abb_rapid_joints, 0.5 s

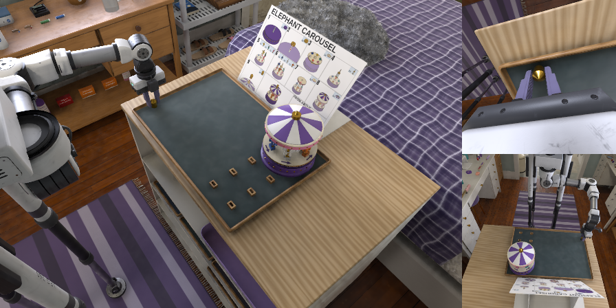R joints -98 89 95 103 91 85 -102, 581 364 31, 0 0 -100, 99 12 0, 25. Torso joints 682. Base. Camera 364 -550 858, 32 53 -79, 86 -51 0
MoveAbsJ [-98.5,89.5,95.1,103.5,91.5,85.4,-102.1], vmax, fine, tool0;
g_MoveTo 24.6;
Set_torso [681.7];
Set_base [0.0,0.0,0.0];

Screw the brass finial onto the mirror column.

MoveAbsJ [-96.1,91.2,91.5,105.1,89.1,88.4,-106.5], vmax, fine, tool0;
g_MoveTo 0.0;
Set_base [0.1,0.2,0.0];
